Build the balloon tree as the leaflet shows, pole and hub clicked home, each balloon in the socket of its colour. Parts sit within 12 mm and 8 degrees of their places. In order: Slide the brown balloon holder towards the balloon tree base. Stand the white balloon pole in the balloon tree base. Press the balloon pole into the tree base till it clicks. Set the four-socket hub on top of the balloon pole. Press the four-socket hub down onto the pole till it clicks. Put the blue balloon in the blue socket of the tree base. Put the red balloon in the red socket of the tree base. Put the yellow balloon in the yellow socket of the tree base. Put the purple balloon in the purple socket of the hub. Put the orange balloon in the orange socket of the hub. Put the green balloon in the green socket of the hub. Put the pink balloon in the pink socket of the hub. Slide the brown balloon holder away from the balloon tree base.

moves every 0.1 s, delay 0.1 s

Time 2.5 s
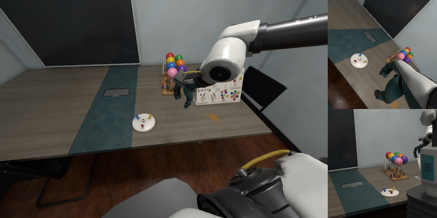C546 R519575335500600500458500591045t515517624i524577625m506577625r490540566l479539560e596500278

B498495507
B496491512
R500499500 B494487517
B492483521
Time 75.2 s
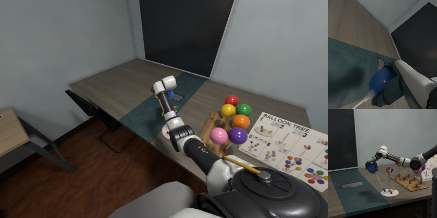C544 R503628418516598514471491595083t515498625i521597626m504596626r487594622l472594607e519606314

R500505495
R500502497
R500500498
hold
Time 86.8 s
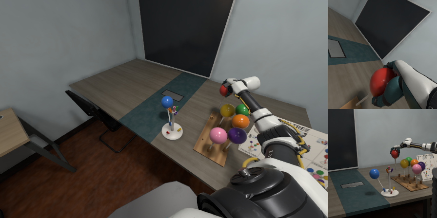C544 R607612418505594534500466594080t515500624i521595626m504596625r487592622l473589609e599586298

R446480500500487497500t500503501
R446481499500486497500
R446481497499486497500
R446480495499486497500t500504500m500497500r499500500
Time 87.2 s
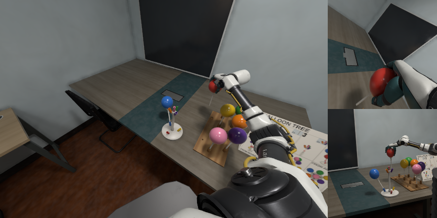C544 R585605418503594534480467592081t515500624i521596626m504596625r488593622l473590609e595589301

R446479492500485496500
R448479489500484496500
R448478485500484496500
R450478482499484496500m500498501
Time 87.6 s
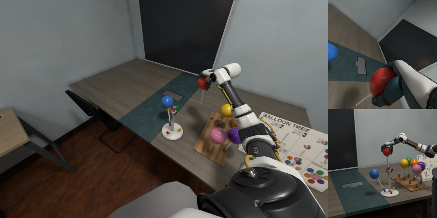C544 R564597415501594533459470586081t515500624i521596626m504595625r487593622l473591609e587593306

R450479479499483496500t499503501
R452480477499483496500t499502500i500501500
R452482474500483495500t500503501i501500500
R451485473500483495500t500504500i500499500
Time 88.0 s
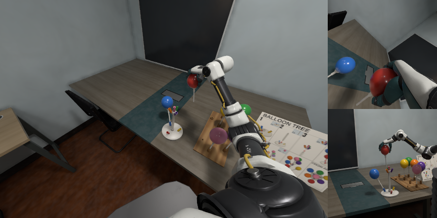C544 R544589406499595533438474574081t515500624i521597626m504595626r487593622l473591609e580595311

R451491473499483495500
R450497474499482495500m500497499
R449505477500482495500
R449513480500484495500m500498500
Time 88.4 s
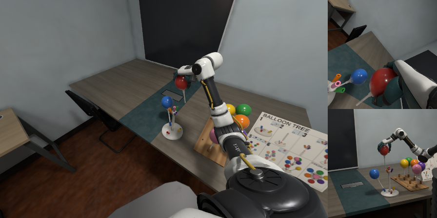C544 R523587396498595532420480556080t515501624i521596626m504595625r487593622l473591609e567600315

R450520481500485495500t500503500
R453525481501485494500t500502500i500501500m500499500
R459530478501485494500
R463533474501486495500
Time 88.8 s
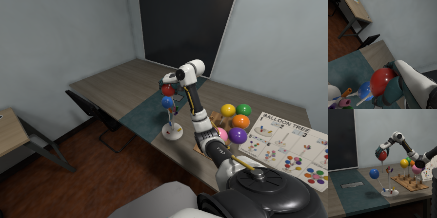C544 R504597388499594533408486537081t515500624i521597626m504596625r487593622l473591609e547608314

R470533468501487495500t500501501
R475533462501486495500
R481530458501487495500
R485528454501488495500t500504500i500499500m500498500r501500500
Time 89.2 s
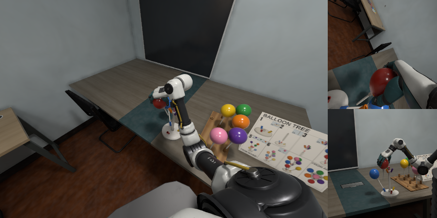C544 R492611375499594534402493518082t515500625i521597626m504596625r487593622l473591609e535619304

R490526451501488495500
R493524451500488495500t500504500i500499500m501497500
R496521456500490496500t500504500
R498518464500492497500
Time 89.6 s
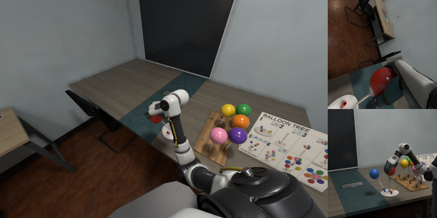C544 R489622356500594535400499501080t515501624i521596626m504595625r488593622l473591609e528628288

R501515479500495498500t500503500m500498500
R503513491500498498500i500501500
R503509499t500502500
R502506501
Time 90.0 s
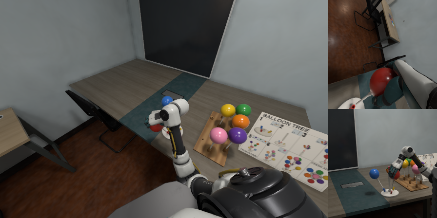C544 R490629348500593536400502495081t515501624i521597626m504595625r488593622l473591609e526632278

R500502501m500499500
Rt500501501
R499499499
hold
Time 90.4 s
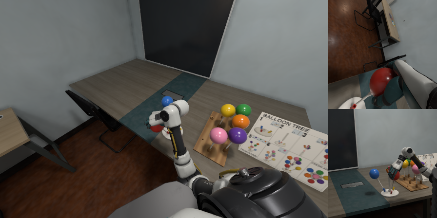C544 R490630349500593536400502495082t515500624i521597626m504596625r488593622l473591609e528633277

Rt500504500i500499500m500497500
Ri500498500
Rt500505500
hold
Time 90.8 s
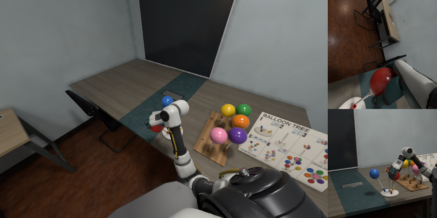C544 R490630349500593536400502495080t515501624i521596626m504595625r488593622l473591609e528633277

R500499500t499503500i500501500m499498500
hold
Rt499502500
hold
Rt500502500m500499500
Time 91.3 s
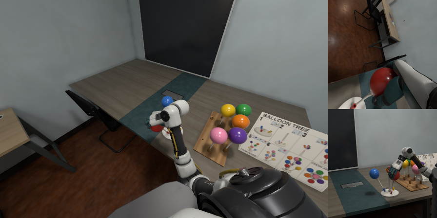C544 R490630349500593536400502495081t515501624i521597626m504595625r488594622l473591609e528633277

hold
R500500499t500501500
R502502499501500500500
R503504499
R503504500
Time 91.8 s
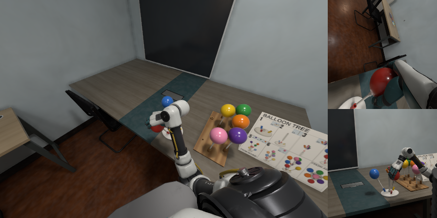C544 R491631349500593536400502495081t515500624i521597626m504596625r488594622l473591609e529633277

R501505501
R500505502
R499505503
R500505503
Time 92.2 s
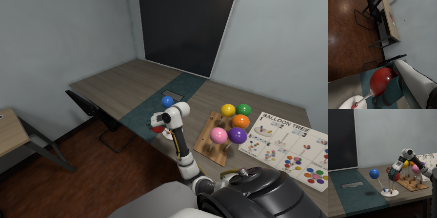C544 R492633350500593537400502495081t515500624i521597626m504596625r488594622l473591609e532634276

R500505503
R502505502
R502505501t499502501
R502504500
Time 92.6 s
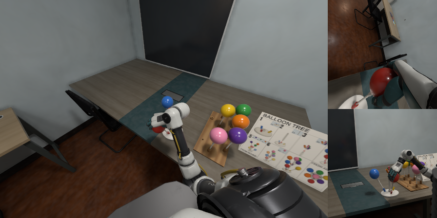C544 R492636351500593536400502495081t515500624i521597626m504596625r488594622l473591609e534634276

R501502500
Rt500503500m501497500
Rt500505500i500499500
hold
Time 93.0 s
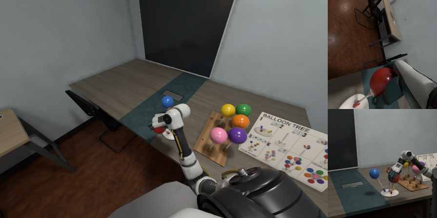C544 R493638352500593536400502495082t515500624i521597626m504596625r488594622l473591609e536634276

Ri500499500
R499500500t500503500m499498500
R501503501i500501500
R502505501t500502500
R502505502
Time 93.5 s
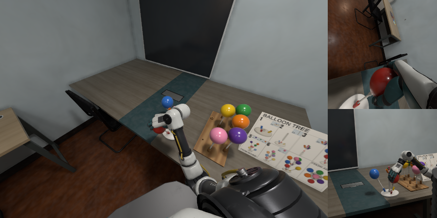C544 R493638352500593536400502495080t515501624i521596626m504595625r488594622l473591609e536634276

R501504501t500501500m500499500l500501500
Rt500501500i500499500m501500500l500501500
Rt500498500i500502500m500502500r500502500l500502499
Rt500496500i500504500m500505500r500505500l500503499
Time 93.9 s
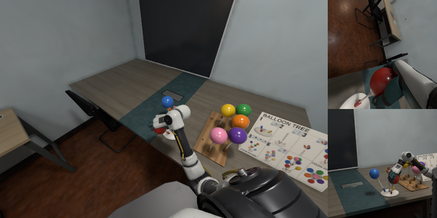C544 R494640353500593536400502495081t515500624i521597625m504596625r488594622l473592608e538634275

Rt500489499i500508499m500509500r500509500l499511495
Rt500492500m500505500l499511495
Ri500501500
hold
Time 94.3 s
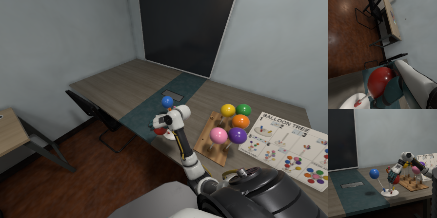C544 R494640353500593536400502495096t515490623i521605625m504603625r488602622l472600605e538634275

R500496499t500498500i500501500m500503501r500504500l500503498
R499492497m500503500
R499485494
R499479491t501501501
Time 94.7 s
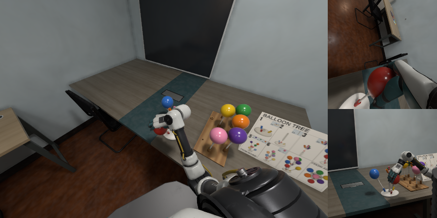C544 R494639352500593537400502495096t515486622i521605624m504605626r488606622l472602604e538634276

R499476494501501500500t501502501
R498477501501503501500
R497478513502507503500
R496477524503511505500
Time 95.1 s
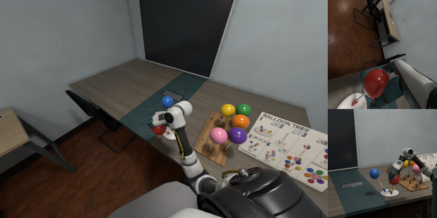C544 R494631351500593537400502497096t515488623i521605625m504606625r488607622l473602604e536633278

R496475532504514507500
R496475536504515507500
R497476537504516508500
R498478537505517508500
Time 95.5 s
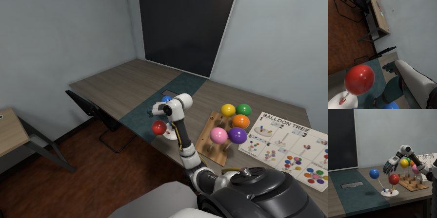C544 R493621363499591542401493515096t516488623i521605625m504606625r488607622l473602604e534630286

R500479536505517508500
R501480535505517507500
R503483534505516507500
R504484534505516507500
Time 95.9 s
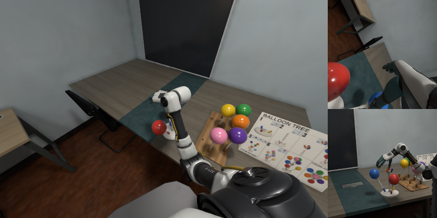C544 R493613379500588547409480537096t516488623i521605625m504606625r488607622l473602604e531626293

R507486533505516508500
R509488531505517508500
R512491529505517507500
R515494528505517507500
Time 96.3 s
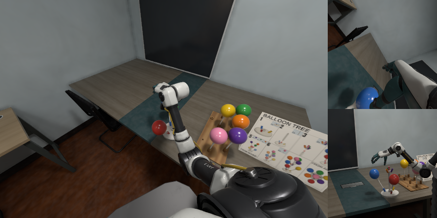C544 R496608393502586552423468555096t516488623i521605625m504606625r488607622l473602604e529623298

R518497525505515507500
R519500520505513506500
R518502513504511505500
R513503507502507503500
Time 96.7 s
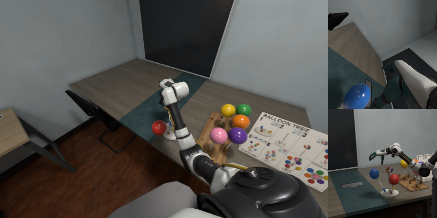C544 R503607405505583556440458568096t516488623i521605625m504606625r488607622l473602604e532622300

R508502502501504501500
hold
hold
R499498499
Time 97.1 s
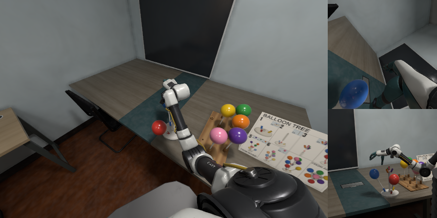C544 R507608407507582557447455571096t516488623i521605625m504606625r488607622l473602604e534623299

hold
hold
hold
B496497497
B488492491
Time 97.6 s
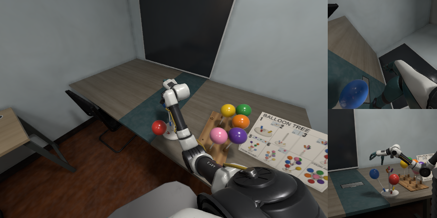C544 R507608407507582557446455571096t516488623i521605625m504606625r488607622l473602604e534622299

B479486483
B471481477
B465477472
B462474470
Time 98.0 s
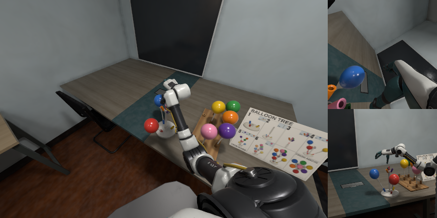C544 R508608406507582557446455571096t516488623i521605625m504606625r488607622l473602604e533623299

B462474470
B463475471
B468479475
B474483479
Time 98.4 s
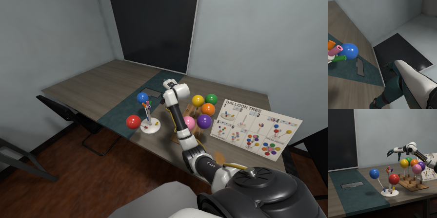C544 R507608407507582557447454571096t516488623i521605625m504606625r488607622l473602604e533622299

B483488485
B492495493
hold
hold
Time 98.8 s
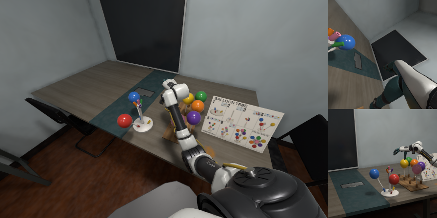C543 R506608407506582557447454571096t516488623i521605625m504606625r488607622l473602604e531623300

hold
hold
hold
hold
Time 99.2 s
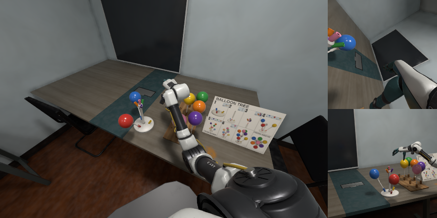C544 R507608407507582557446455571096t516488623i521605625m504606625r488607622l473602604e534622299

hold
hold
hold
hold
